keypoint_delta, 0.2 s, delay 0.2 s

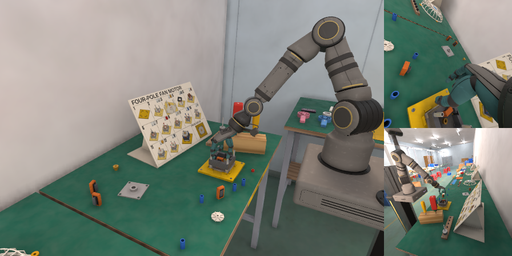R 111 470 824, 0 100 -1, -100 0 -5, 26, tips 13 13 105, 13 65 106, 5 37 62. Base. Camera 577, 0 40 92, 100 -1 0

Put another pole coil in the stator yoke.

R498510452495500533493499500t500500500i500500500m500500500
